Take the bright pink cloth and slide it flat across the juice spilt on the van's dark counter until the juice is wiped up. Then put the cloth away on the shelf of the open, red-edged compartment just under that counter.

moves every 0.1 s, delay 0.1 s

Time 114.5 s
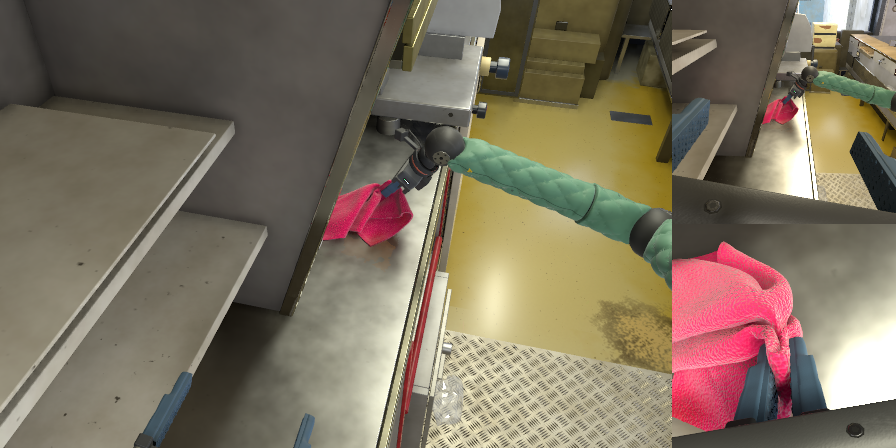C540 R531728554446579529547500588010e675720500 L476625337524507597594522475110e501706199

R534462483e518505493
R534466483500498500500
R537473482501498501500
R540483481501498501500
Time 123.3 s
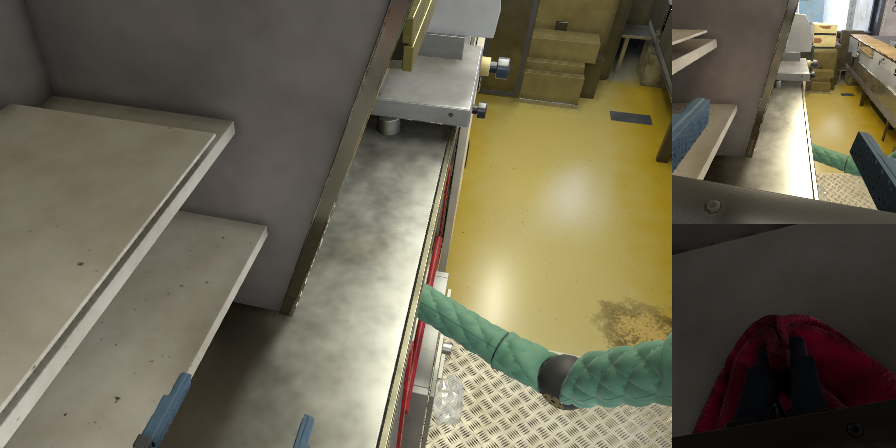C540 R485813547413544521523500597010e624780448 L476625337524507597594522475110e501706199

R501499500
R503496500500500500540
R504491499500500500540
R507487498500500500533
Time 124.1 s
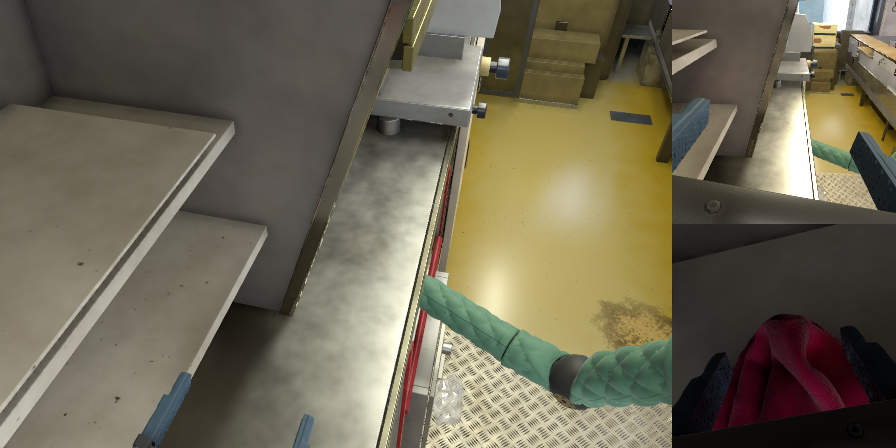C540 R492806546413544520523500597085e630781449 L476625337524507597594522475110e501706200

R549492492
R552493492500500501511
R555494492500500501500e547506488
R553494492500500501503e544505485
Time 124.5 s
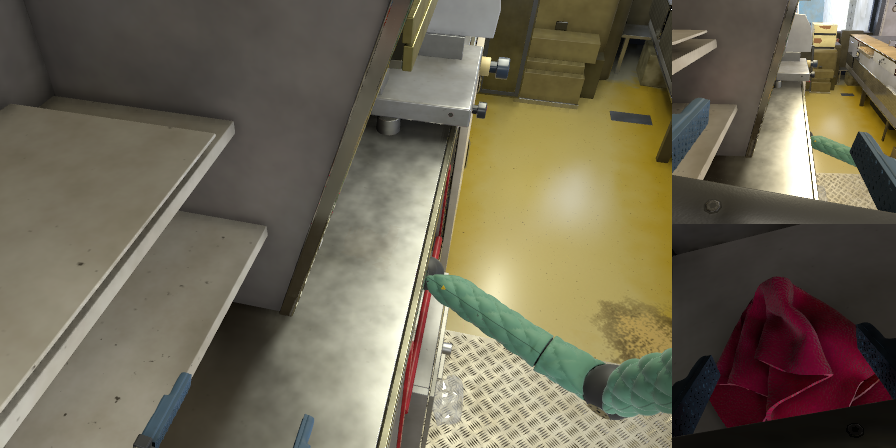C540 R512802543412543521523500597107e649784445 L476625337524507597594522475110e501706200

R553495492e543503486
R554495493500501500500e545501486
R554495494e543500485
R555495494500501500500
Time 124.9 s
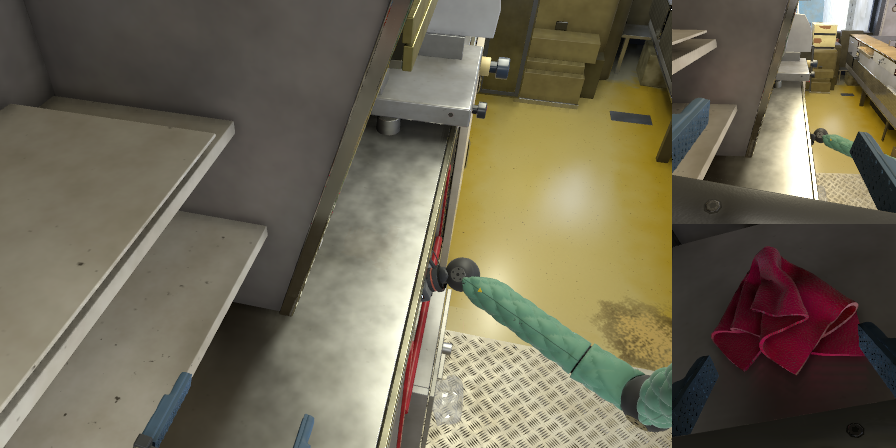C540 R534800539412543522524500597110e667786438 L476625337524507597594522475110e501707200

R555496494500502500500
R553496494
R553496494500501500500e538495482
R546496495500501500500e531495483
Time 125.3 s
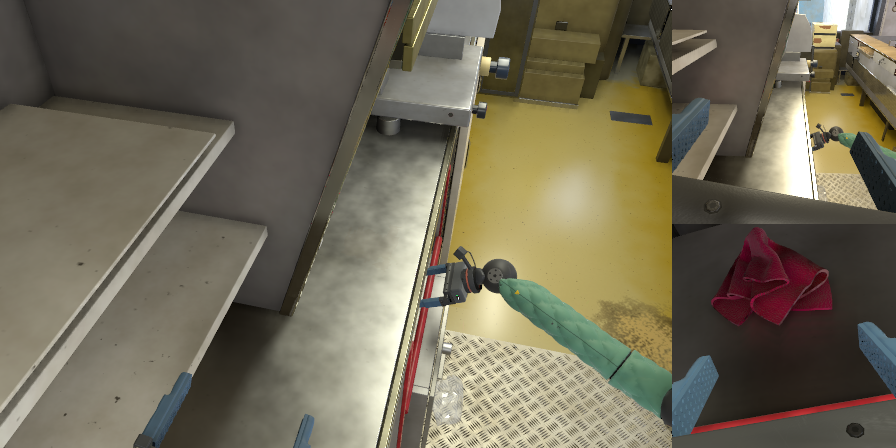C540 R557798537413543524526500596110e686784431 L476625337524507597594522475110e501707200

R535497496500501500500e523496487
R522498498e515497493
R510500499e506499497
hold
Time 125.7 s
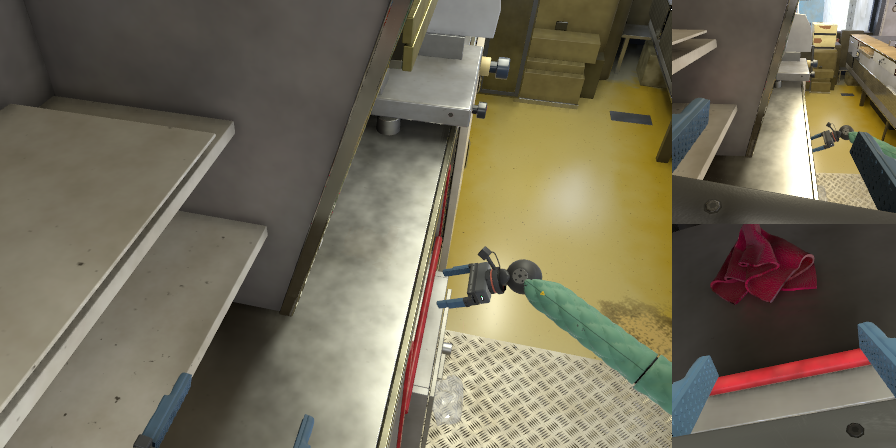C540 R569797535413544525527500596110e696783425 L476625337524507597594522475110e501707200

hold
hold
R501499499
hold
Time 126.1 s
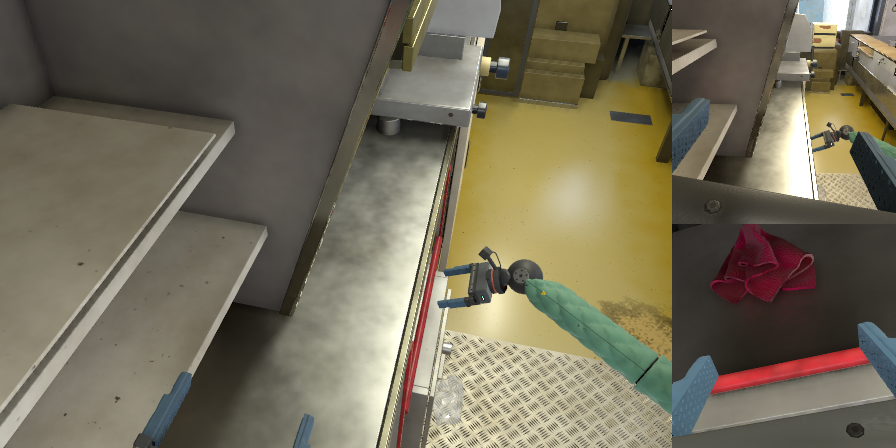C540 R569797535413544525527500596110e697783425 L476625337524507597594522475110e501707200

hold
hold
hold
hold
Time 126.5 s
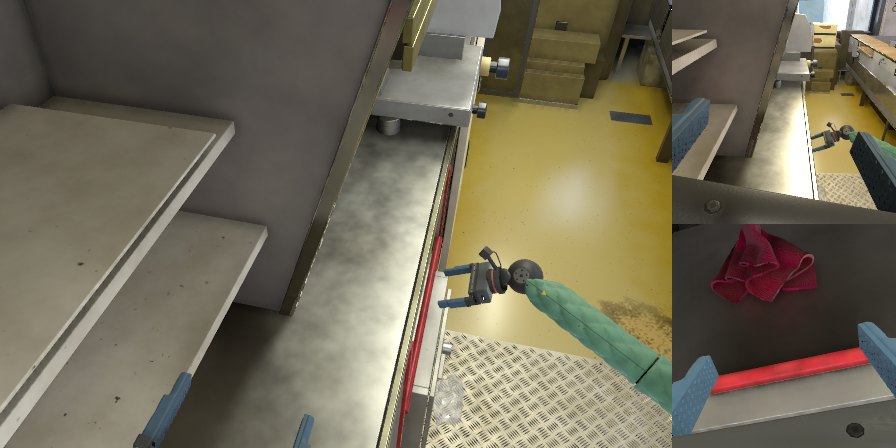C540 R570797535413544524527500596110e697783425 L476625337524507597594522475110e501707200

hold
hold
hold
hold
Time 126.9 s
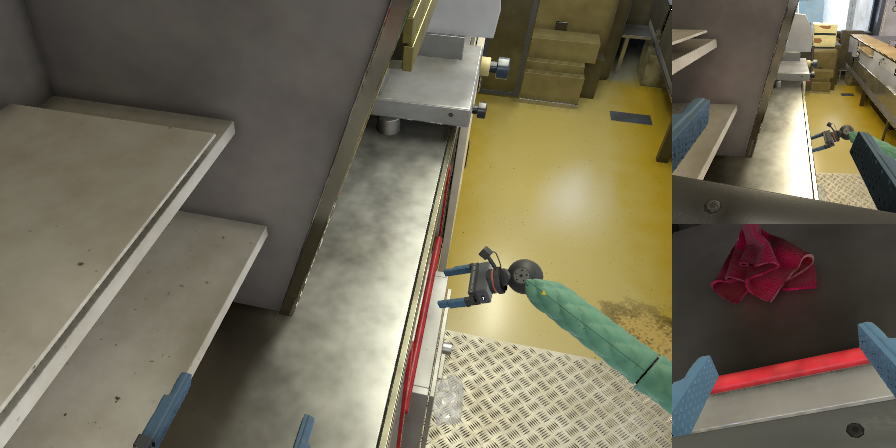C540 R569797535413544524527500596110e697783425 L476625337524507597594522475110e501707200

hold
hold
hold
hold
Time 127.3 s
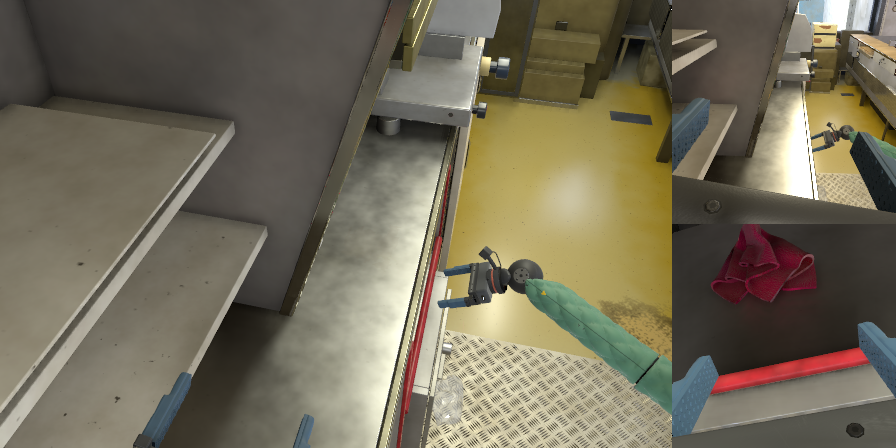C540 R569797535413544524527500596110e697783425 L476625337524507597594522475110e501707200

done
